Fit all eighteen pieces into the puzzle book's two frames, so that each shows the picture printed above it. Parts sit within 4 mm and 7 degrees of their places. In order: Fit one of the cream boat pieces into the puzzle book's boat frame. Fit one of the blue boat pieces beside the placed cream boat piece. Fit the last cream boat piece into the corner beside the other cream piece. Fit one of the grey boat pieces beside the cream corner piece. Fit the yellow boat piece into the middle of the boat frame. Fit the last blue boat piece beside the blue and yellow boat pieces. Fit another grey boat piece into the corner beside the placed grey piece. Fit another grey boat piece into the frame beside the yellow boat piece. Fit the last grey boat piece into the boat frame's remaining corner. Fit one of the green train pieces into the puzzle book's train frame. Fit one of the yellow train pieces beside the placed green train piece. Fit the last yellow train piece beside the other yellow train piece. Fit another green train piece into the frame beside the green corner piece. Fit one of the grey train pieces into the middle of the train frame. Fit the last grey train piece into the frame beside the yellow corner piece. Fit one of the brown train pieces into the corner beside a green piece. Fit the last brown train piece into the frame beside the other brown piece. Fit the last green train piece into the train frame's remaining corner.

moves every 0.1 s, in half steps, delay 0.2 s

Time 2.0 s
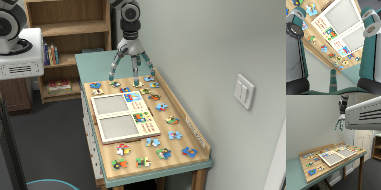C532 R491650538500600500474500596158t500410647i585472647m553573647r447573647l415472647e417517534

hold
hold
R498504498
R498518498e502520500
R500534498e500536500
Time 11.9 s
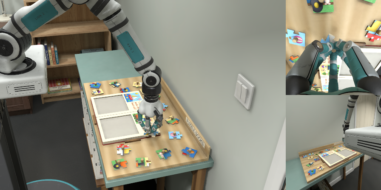C532 R510707520500600500422500563006t500490646i510497646m507509647r493509647l490497646e448562527

R447498600502546500500
R445498600500548502500
R445498600500548502500
R445498600502548500500
R445498600502548500500
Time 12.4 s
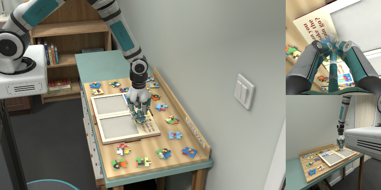C532 R496706547500600499456501590006t500490646i510497646m507509647r493509647l490497646e443556542

R445500600502548500500
R447498598502548500500
R451498587502542502500
R459502574502536502500
R472508551502526502500t500519488i475507482m483478481l522507484
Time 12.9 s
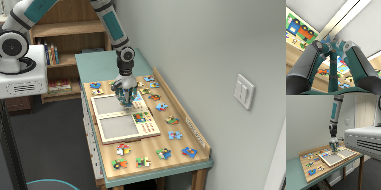C532 R481706575501600500500500600006t500490646i510497646m507509647r493509647l490497646e436554558

R483514531500516500500
R492518513500508500500
R496518503
R499514496
R499508496502500500500
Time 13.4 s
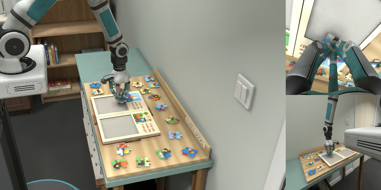C532 R476710586500600499518501598006t500490646i510497646m507509647r493509647l490497646e436557564

R498504498
R498502498
hold
hold
hold
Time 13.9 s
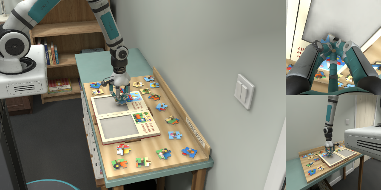C532 R476713586500600500518500598006t500490646i510497646m507509647r493509647l490497646e437558565

hold
hold
R499498496l521508485
hold
R499498496
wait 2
R497500496
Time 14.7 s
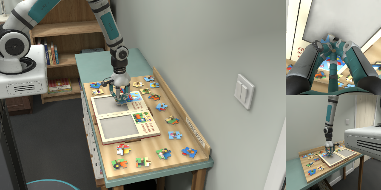C532 R476712586500600500518500598006t500490646i510497646m507509647r493509647l490497646e437558564

R497502496
R497506496
R499508496t500520487
R500508498
R500506498
hold
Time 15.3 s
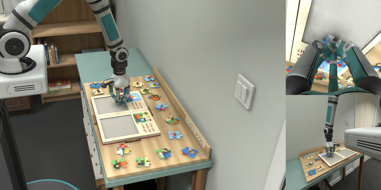C532 R476715586500600500518500598006t500490646i510497646m507509647r493509647l490497646e438559565

hold
hold
Rt500515491i481506488m486483486r513483486l516506490
Rt500505497i493502496m495494496r505494496l506502497
Rt500499500i501500500m501500500r500501500l499500500
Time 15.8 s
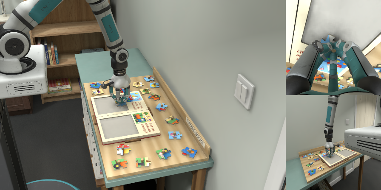C532 R476715586500600500518500598006t500490646i510497647m507509647r493509647l490497647e438560565

hold
R498500498m500500499r500500499
Rt500500499i500500499m500501499r500500499l500500499
Rt500497499i502499499m501502499r498502499l498499499
Ri503499499m502503499l497499499
Rt500497500m501502500r498502500
Rr499501500
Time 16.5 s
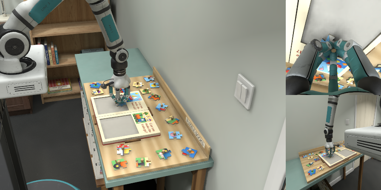C532 R476715586500600500518500598012t500487646i513496646m508512646r491512647l487496646e438560565

R500496498t500497500i503499500m501501500r499502500l497499500
R500482498t500497500m502502500r499502500
R500466498
R499458496i501499501l499499501
R503460491500498500500
